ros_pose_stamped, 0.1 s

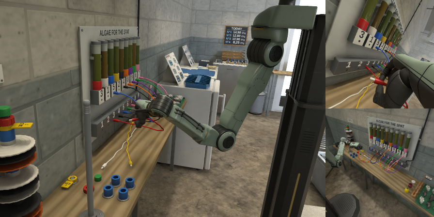R 602 121 961, 38 -29 -88, 39 -81 44, 0, tips 22 41 128, 25 67 130, 8 54 76, -13 51 67. Camera 252 1183 1400, 20 -93 -31, -97 -23 5
pose: {position: {x: 0.6023, y: 0.1206, z: 0.9615}, orientation: {x: 0.938, y: 0.241, z: 0.153, w: 0.196}}
gripper: {position: 0.0004}
thumb: {thumb_x: 0.0220, thumb_y: 0.0411, thumb_z: 0.1277}
index: {index_x: 0.0246, index_y: 0.0669, index_z: 0.1305}
middle: {middle_x: 0.0083, middle_y: 0.0543, middle_z: 0.0761}
ring: {ring_x: -0.0134, ring_y: 0.0510, ring_z: 0.0673}

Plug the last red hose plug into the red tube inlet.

pose: {position: {x: 0.6328, y: 0.1101, z: 0.9882}, orientation: {x: 0.943, y: 0.170, z: 0.185, w: 0.219}}
gripper: {position: 0.0000}
thumb: {thumb_x: 0.0239, thumb_y: 0.0535, thumb_z: 0.1226}
index: {index_x: 0.0267, index_y: 0.0548, index_z: 0.1241}
middle: {middle_x: 0.0083, middle_y: 0.0544, middle_z: 0.0762}
ring: {ring_x: -0.0134, ring_y: 0.0510, ring_z: 0.0672}
